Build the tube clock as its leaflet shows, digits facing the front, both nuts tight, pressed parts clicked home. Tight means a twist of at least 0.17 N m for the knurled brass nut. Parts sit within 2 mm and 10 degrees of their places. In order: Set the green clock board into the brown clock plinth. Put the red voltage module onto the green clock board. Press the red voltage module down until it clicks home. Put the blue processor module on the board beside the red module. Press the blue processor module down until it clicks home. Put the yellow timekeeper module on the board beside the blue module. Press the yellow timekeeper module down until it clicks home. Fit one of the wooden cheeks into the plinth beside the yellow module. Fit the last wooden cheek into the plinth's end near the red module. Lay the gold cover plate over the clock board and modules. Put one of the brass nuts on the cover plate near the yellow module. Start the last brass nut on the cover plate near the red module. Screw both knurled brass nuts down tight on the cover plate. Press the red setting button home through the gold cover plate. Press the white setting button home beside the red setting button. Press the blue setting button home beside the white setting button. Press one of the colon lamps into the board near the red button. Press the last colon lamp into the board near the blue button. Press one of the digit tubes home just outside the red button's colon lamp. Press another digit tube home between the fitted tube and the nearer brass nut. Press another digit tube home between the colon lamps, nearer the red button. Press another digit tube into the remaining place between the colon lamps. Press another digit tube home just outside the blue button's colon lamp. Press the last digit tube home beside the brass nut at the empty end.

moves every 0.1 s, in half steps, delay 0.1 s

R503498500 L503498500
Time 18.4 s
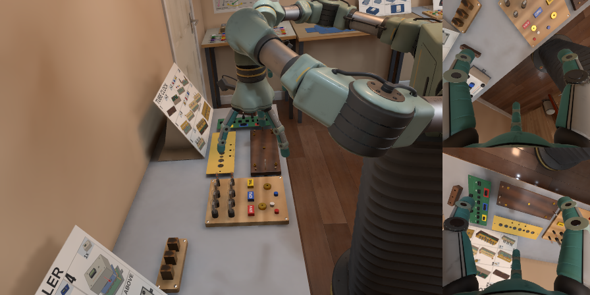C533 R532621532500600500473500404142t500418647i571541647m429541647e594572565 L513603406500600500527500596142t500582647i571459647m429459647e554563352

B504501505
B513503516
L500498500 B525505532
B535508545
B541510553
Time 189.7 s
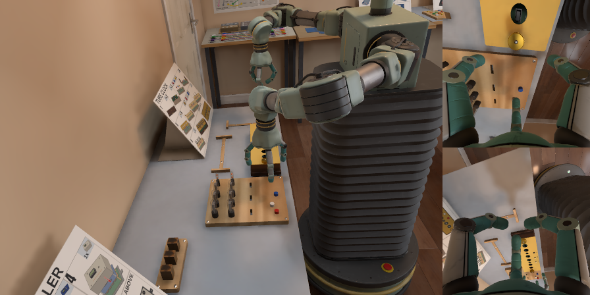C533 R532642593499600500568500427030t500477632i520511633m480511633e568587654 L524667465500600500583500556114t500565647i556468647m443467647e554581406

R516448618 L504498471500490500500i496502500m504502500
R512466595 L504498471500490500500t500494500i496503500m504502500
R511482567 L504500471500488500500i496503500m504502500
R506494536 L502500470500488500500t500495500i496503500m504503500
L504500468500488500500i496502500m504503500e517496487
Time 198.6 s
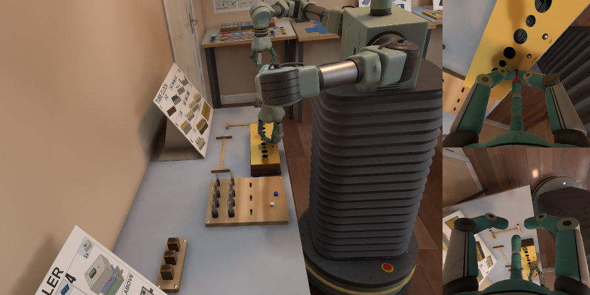C533 R535636612500600500568500426030t500477632i520511633m480511633e583584663 L532665504500600500547500588008t500511645i510496645m488495646e533585437

hold
hold
L504500498t501486492
L504502498t501486492i481508488
L504510498
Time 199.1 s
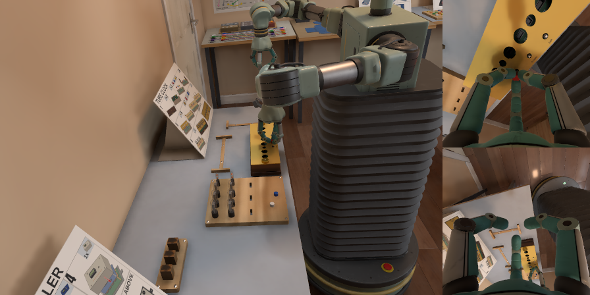C533 R535636612500600500568500426030t500477632i520511633m480511633e583584663 L532665504500600500547500588008t500512646i511497646m490494645e533585437

L504516498
L501518498t501486492m519513487
L501514498t501486492i480507488
L501510498t501486492
L504508498t502486492
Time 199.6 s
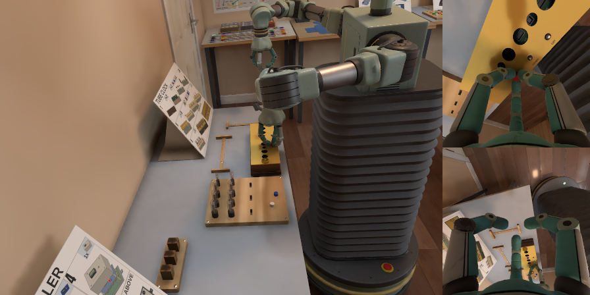C533 R535636612500600500568500426030t500477632i520511633m480511633e583584663 L532669504500600500547500588008t500511645i511496646m489494646e533587437

Lt502486492m519513486
Lt502486492
Lt502486492
Lt502486492
Lt502486492
Lt502486492
L501504498t502479487i472513479m527518477
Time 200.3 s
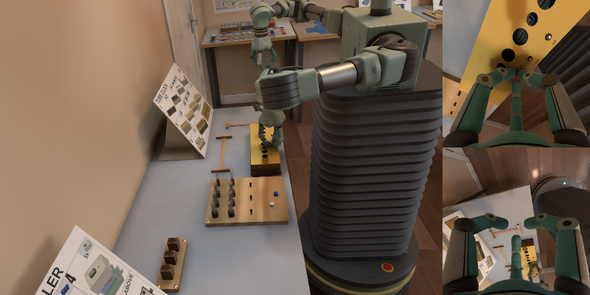C533 R535636612500600500568500426030t500477632i520511633m480511633e583584662 L533669504500600500547500588008t500511645i511496646m489494645e532588437

L501510498t502474482i467516472m532520470
L501514498t502474481i466516471m533520469
L502518497t502474482
L502520497t502475483
L502524497t502475483i467515473
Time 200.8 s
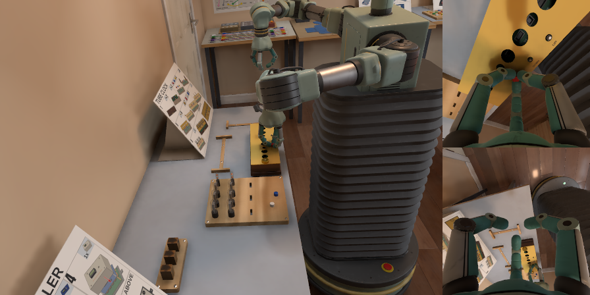C533 R535636612500600500568500426030t500477632i520511633m480511633e583584662 L533670504499600500547500588006t500510644i510497645m489495645e532588437

L502526497i467517471m533519471
hold
hold
L502518497
L502512497
L502506497
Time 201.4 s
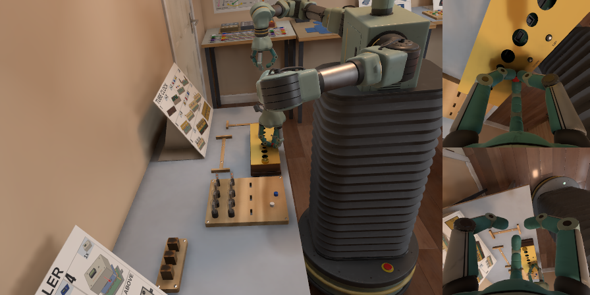C533 R535636612500600500568500426030t500477632i520511633m480511633e583584662 L533670504499600500547500589006t500510644i510497645m490495645e532588437

L502502497t500480488i473513480m527515480
Lt500493497i490505495m510506495
L502502497t500501500i500499500m499500500
Lt500502500i501499500m499499500
Lt500502499i502499499m498499499
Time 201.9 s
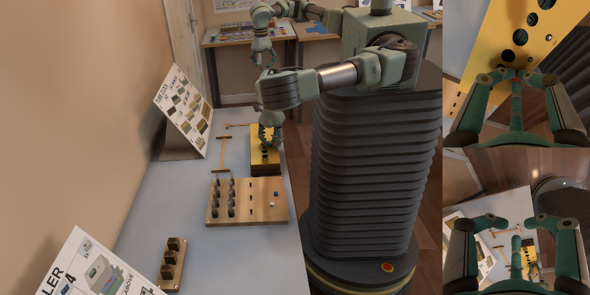C533 R535636612500600500568500426030t500477632i520511633m480511633e583584662 L532670504500600500547500588010t500513645i512496645m488494645e532588437

hold
Lt500501500i501499500m499499500
hold
Lt500501501i501499501m499499501
L502492497t500502500
L502482497
L501468491t500501500i501499501m499500501
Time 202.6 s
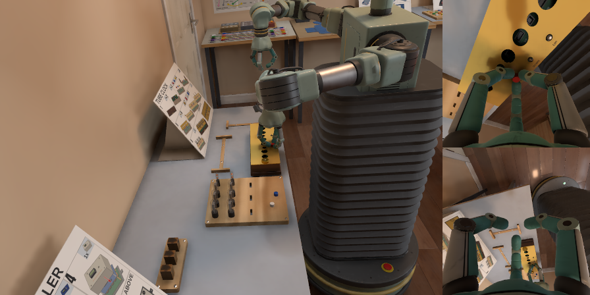C533 R535636612500600500568500426030t500477632i520511633m480511633e583584662 L532670504500600500547500588014t500515644i514495645m487493645e533588437

L501458481i501499500
L498458449500502500500t500502502i502497501m499499501
L492466413500504500500t500503502i502497501m498498501
L489484383i502497501
L488498367500504500500t500502501
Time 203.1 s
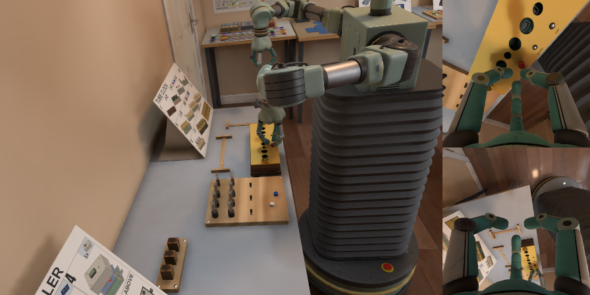C533 R535636612500600500568500426030t500477632i520511633m480511633e583584663 L531663495500600500548500588019t500517646i516492646m485491646e539582425

L488508363500506500500m499499500
L487510365
L487512365500506500500t500501500
L487512365i501499500m499500500
L486512363498504499500t500501500
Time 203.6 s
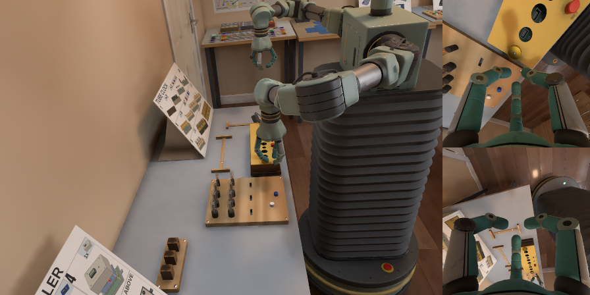C533 R535636612500600500568500426030t500477632i520511633m480511633e583584663 L528664467500600501551499586022t500519647i516491646m484490646e556582404

L487512365497506500500
L486516369
L488520377499506502500
L491526407
L495526439
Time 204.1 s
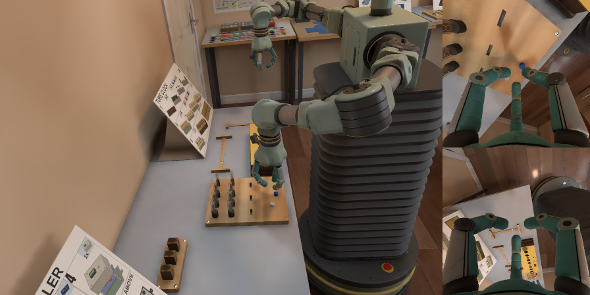C533 R535636612500600500568500426030t500477632i520511633m480511633e583584662 L524668440500600500554500584024t500520647i517490646m483491646e572584392

L498520472
Le496498502
hold
hold
L502496501500500500500
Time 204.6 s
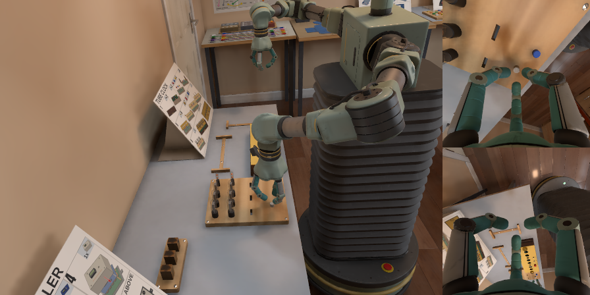C533 R535636612500600500568500426030t500477632i520511633m480511633e583584662 L523672435500600500554500584024t500520647i517490646m483491646e573585392

hold
hold
L503514500
L502528501
L504538501
L502534501
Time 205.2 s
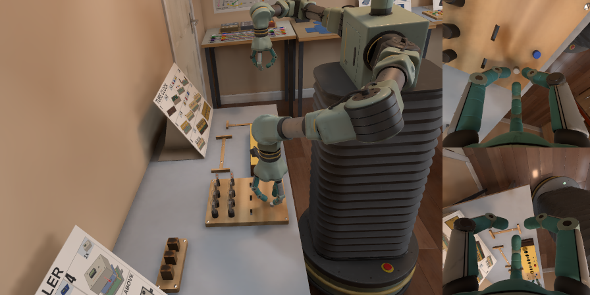C533 R535636612500600500568500426030t500477632i520511633m480511633e583584662 L524674435500600500554500584024t500520647i517490646m483491646e572586392

L503522500
hold
hold
Lt500496500i497502500m503502500
Lt500495500i492505500m504502500
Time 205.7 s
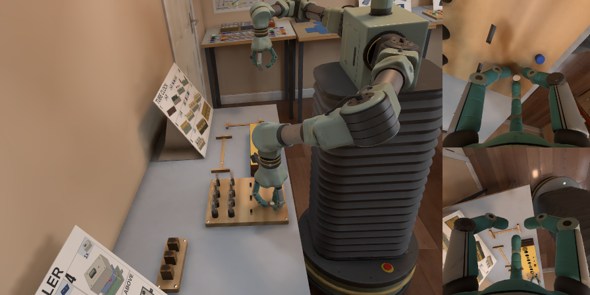C533 R535636612500600500568500426030t500477632i520511633m480511633e583584662 L524678435500600500554500584023t500520647i517490646m483491646e571588393

Lt500495500i496502500
Lt500495500i496502500m504502500
Lt500495500i497502500m504502500
Lm504502500
L502498501t500496498i495503497m505503497
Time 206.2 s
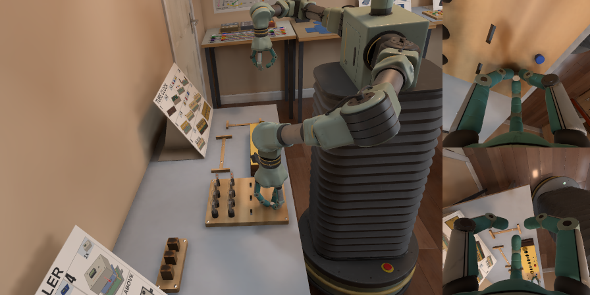C533 R535636612500600500568500426030t500477632i520511633m480511633e583584662 L524678435500600500554500584011t500513647i512493647m488493647e571588393

Lt500490494i487507492m513508492
Lt500484490i480511486m519512486
Li480511486m520512486
hold
hold
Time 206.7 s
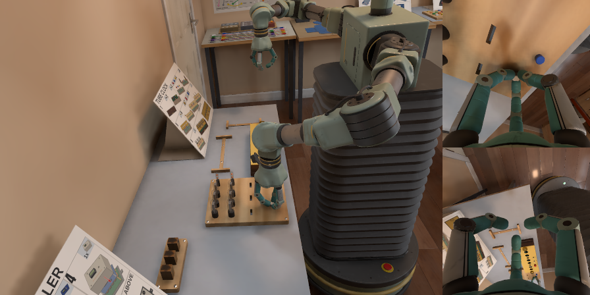C533 R535636612500600500568500426030t500477632i520511633m480511633e583584662 L524678435500600500554500584008t500511646i510495646m489493646e571588393

hold
hold
L502496501
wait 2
L502488501
L502480501
L503466507
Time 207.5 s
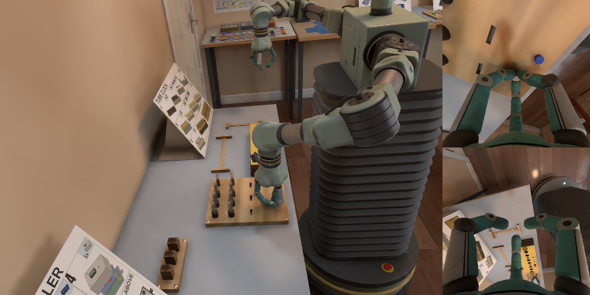C533 R535636612500600500568500426030t500477632i520511633m480511633e583584662 L524677435500600500554500584008t500511646i510495645m489493646e571587393

L504456515
L507446545
L509440576i481510487m519513486
L512444605
L515456622
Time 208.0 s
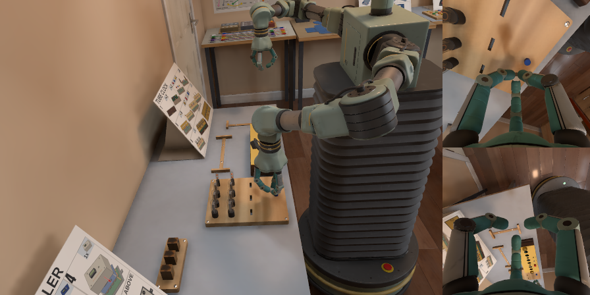C533 R535636612500600500568500426030t500477632i520511633m480511633e583584662 L525667445500600500554500584008t500511646i510495645m489493646e568583395

L516468631e415480566
L517480633
L517486633
L517490633
L518492635
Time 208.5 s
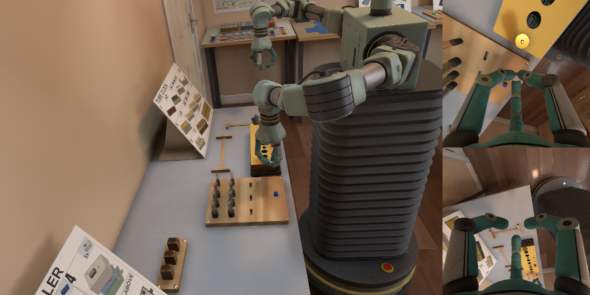C533 R535636612500600500568500426030t500477632i520511633m480511633e583584662 L528663473500600500554500584008t500511646i510495645m489493646e550580410

L517494633
L517496633
L517498633
L516502631
L516506621
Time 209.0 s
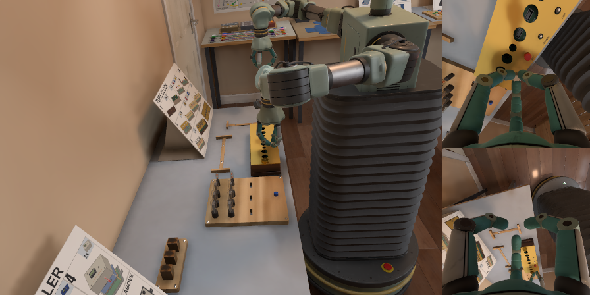C533 R535636612500600500568500426030t500477632i520511633m480511633e583584662 L531662500500600499554500584008t500511646i510495645m489493646e534582434

L512512595
L509514566
L505512534
Li481509488m519514486
hold
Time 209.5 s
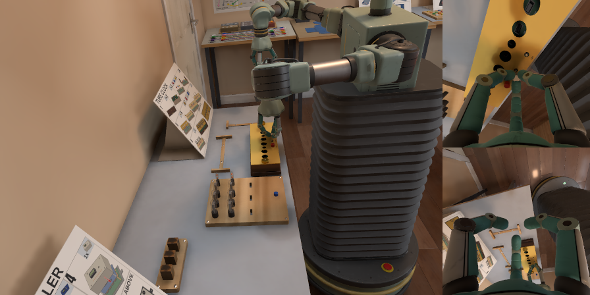C533 R535636612500600500568500426030t500477632i520511633m480511633e583584662 L533665514500600500554500584008t500511646i510495645m489494646e529585447

hold
hold
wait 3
L504498495
hold
hold
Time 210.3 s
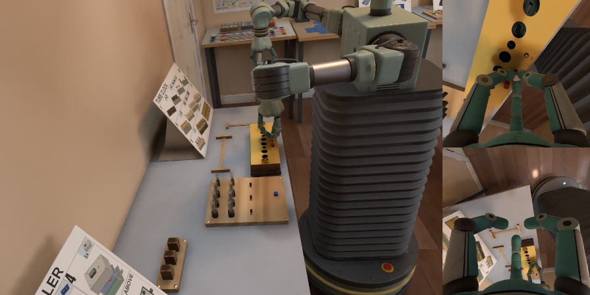C533 R535636612500600500568500426030t500477632i520511633m480511633e583584662 L533665514500600500554500584008t500512646i509494645m488494646e529585447

hold
Li482510488m520512486
hold
hold
L500498497
L500500497
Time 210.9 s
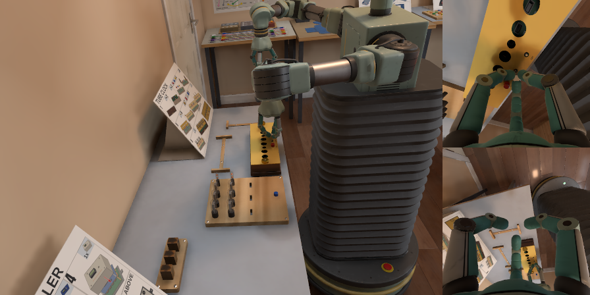C533 R535636612500600500568500426030t500477632i520511633m480511633e583584662 L533665514500600500554500584008t500512646i510495645m489494646e529585447

hold
hold
L501506498
L501514498
L501518498
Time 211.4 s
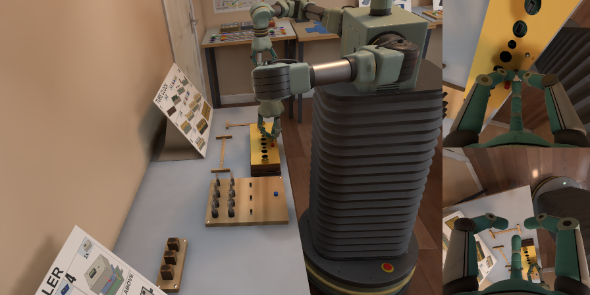C533 R535636612500600500568500426030t500477632i520511633m480511633e583584662 L533666514500600500554500584008t500512646i510495645m489494646e529586447

L501516498
L501510498
L502508497
hold
hold
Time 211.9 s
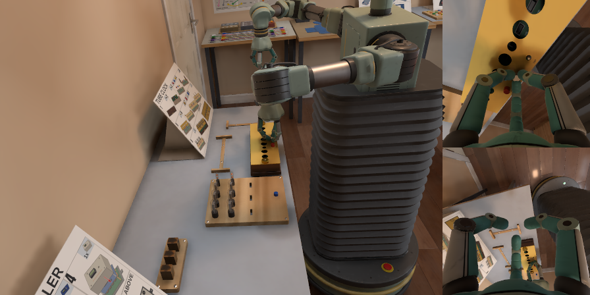C533 R535636612500600500568500426030t500477632i520511633m480511633e583584662 L533669514500600500554500584008t500511646i510495645m489494646e529588447

hold
L502506497t500477485i474515480m529517476
L502512497t500472481i469518473m533520469
L502516497t500472480i468518472m533521468
L504520498
L502522497
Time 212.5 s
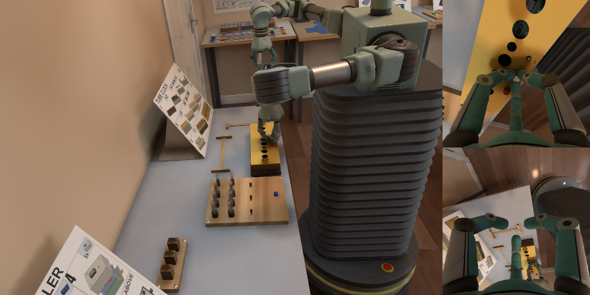C533 R535636612500600500568500426030t500477632i520511633m480511633e583584662 L533670514500600500554500584006t500511645i509495645m490493645e529589447

L502524497t500473481i468519470m532520470
L502524497
hold
hold
L502518497
L502510497
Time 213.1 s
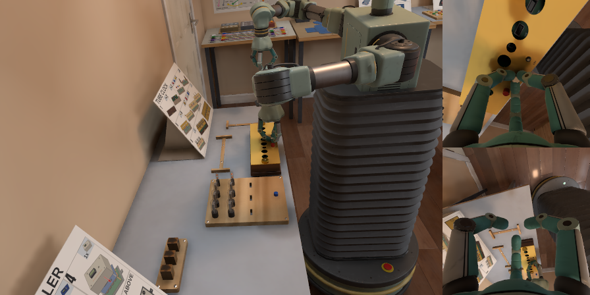C533 R535636612500600500568500426030t500477632i520511633m480511633e583584662 L533670514500600500554500584006t500510644i509495644m490492644e529589447

L502506497
L502502497t500480487i474515480m526517480
L504500495t500493496i490506495m510506495
Lt500501500i501500500m500499500
Lt500501500i502499500m499499500
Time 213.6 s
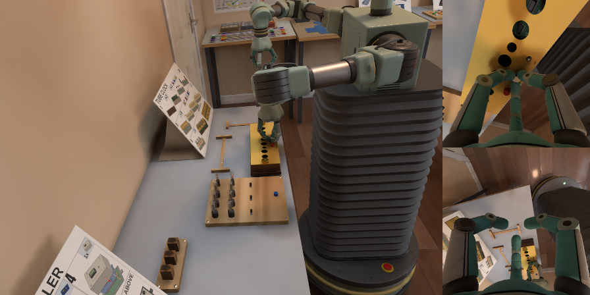C533 R535636612500600500568500426030t500477632i520511633m480511633e583584662 L533670514500600500554500584011t500513645i511494645m488491645e529588447

Lt500502500i502498500m498498500
hold
Li501499500
Lt500501500m499499500
L502500497
L502492497
L502482497t500501500m499499500
L503468492
L501456481m501501500
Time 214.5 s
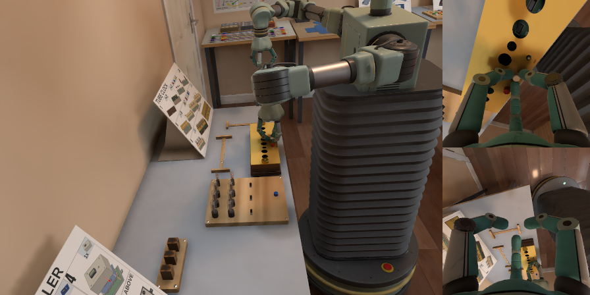C533 R535636612500600500568500426030t500477632i520511633m480511633e583584662 L533668514500600500554500584015t500515645i512493645m487490645e529587447

L499456447t500501500i502499500m500501500
L496462413t500502501i503498501m499501501
L496478383t500503501m498500501
L495492368t500504501i503499501m497500501
L494500362t500503501i502499501
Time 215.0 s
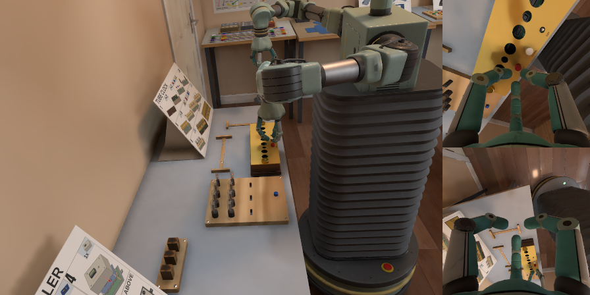C533 R535636612500600500568500426030t500477632i520511633m480511633e583584662 L531662494500600500554500584020t500518646i515491646m485491646e536581430

L495504360
L496504363m499499501
L496504363
L496506363
L496508363t500501500i501499500m499500500
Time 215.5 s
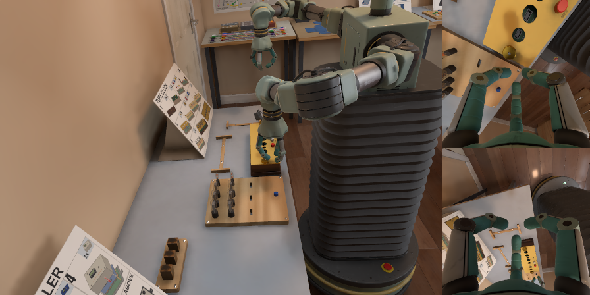C533 R535636612500600500568500426030t500477632i520511633m480511633e583584663 L530663469500600500554500584023t500519646i516491646m483490647e554581406

L495520370
L495532385e572514446
L497542419e542518469
L500542453e515514489
L501528481e502512497
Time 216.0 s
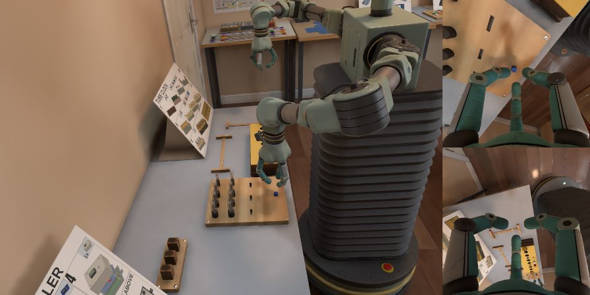C533 R535636612500600500568500426030t500477632i520511633m480511633e583584662 L528669447500600501554500584024t500520646i517490647m483490647e568584395

Le496506502
hold
L502498501
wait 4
L502498501
L502498504
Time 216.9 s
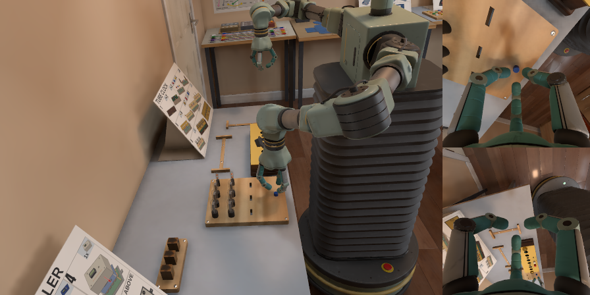C533 R535636612500600500568500426030t500477632i520511633m480511633e583584662 L528671446500600500554500584024t500520646i517490647m483490647e568585395

hold
hold
hold
hold
L501512498
L502528497
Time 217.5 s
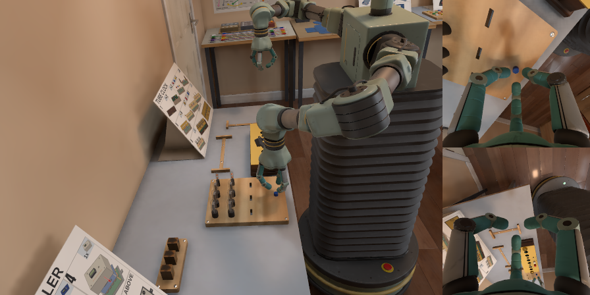C533 R535636612500600500568500426030t500477632i520511633m480511633e583584662 L528672447500600500554500584024t500520646i517490647m483490647e567585395

L502538497
L501534498
L501522498
hold
hold
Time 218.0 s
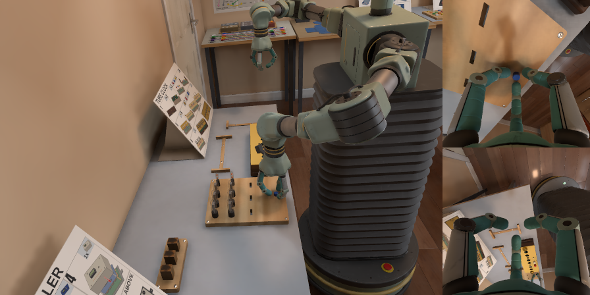C533 R535636612500600500568500426030t500477632i520511633m480511633e583584662 L528678447500600500554500584024t500520646i517490647m483490647e566588396

Lt500497500i497502500m504502500
Lt500490500i496503500m509505500
L502498501m504502500
Lt500495500i496503500m505503500
L502498501i496502500
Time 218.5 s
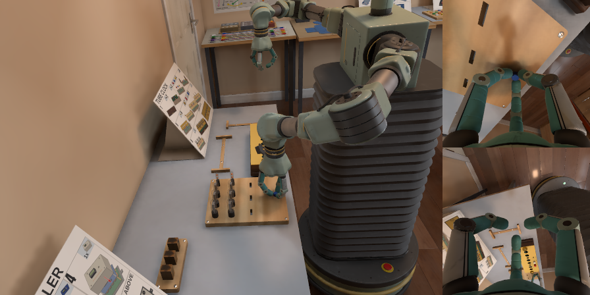C533 R535636612500600500568500426030t500477632i520511633m480511633e583584662 L528678447500600500554500584012t500512647i514492647m488493647e566588396

Lt500497499i496502498m505503498
Lt500490495i488507493m512507492
Lt500484491i481511487m519511486
Lt500483490i480512486m521511485
Lt500484491m520510487
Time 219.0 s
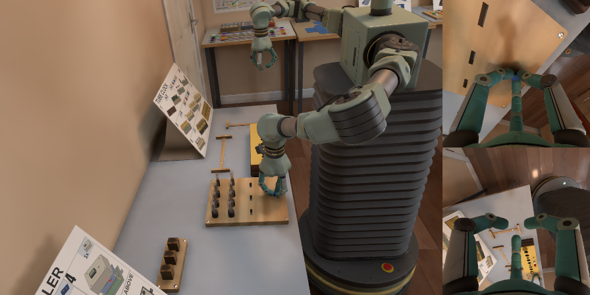C533 R535636612500600500568500426030t500477632i520511633m480511633e583584662 L528678447500600500554500584007t500510646i512494646m490495646e566588396

Li480511487
hold
hold
L503488500
L502478501
L503460510
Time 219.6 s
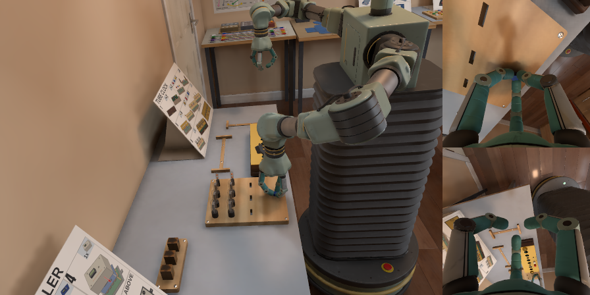C533 R535636612500600500568500426030t500477632i520511633m480511633e583584662 L528677447500600500554500584007t500510646i512494646m490495646e566587396

L504448525
L505438558
L506438594
L508446622
L510460639
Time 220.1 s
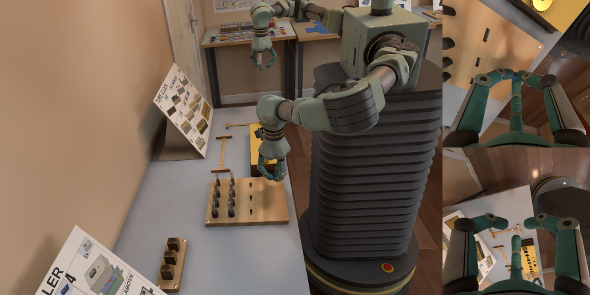C533 R535636612500600500568500426030t500477632i520511633m480511633e583584662 L529666459500600500554500584007t500510646i512494646m490495646e559582401

L511474644e399486598
L512482647e399492612
L512488647e405500621
L512492647e412506629
L512496647
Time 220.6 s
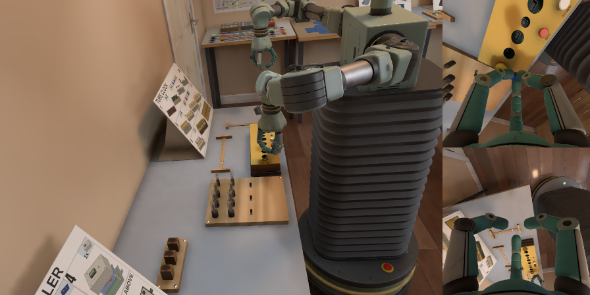C533 R535636612500600500568500426030t500477632i520511633m480511633e583584662 L531662493500600499554500584007t500510646i512494646m490495646e540581424

L511496644
L511502641
L510506636
L509512610
L508514577
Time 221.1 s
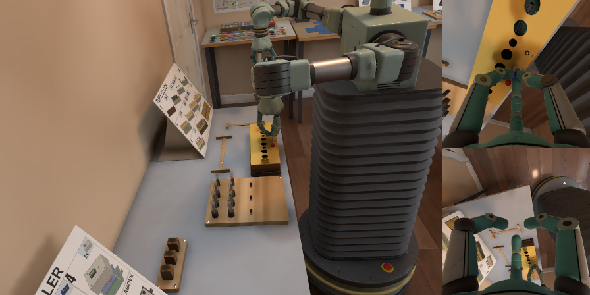C533 R535636612500600500568500426030t500477632i520511633m480511633e583584663 L533663519500600499554500584007t500510646i512494646m490495646e528584452

L506512539
hold
L502500501
hold
hold
